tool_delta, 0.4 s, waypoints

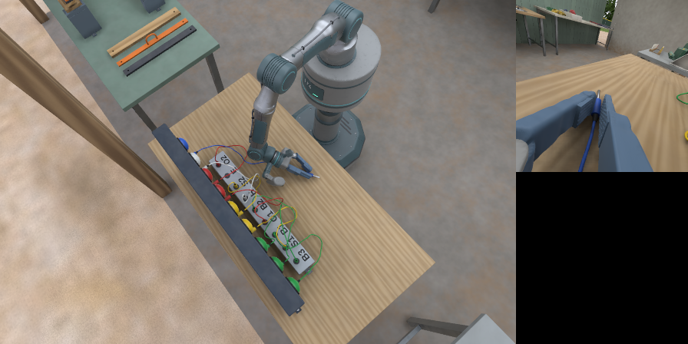R 93 1359 499, 86 36 -36, -39 0 -92, 11. Base. Camera 1382, -9 93 36, 100 9 0

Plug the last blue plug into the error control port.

R556508457505483486489 B500500500
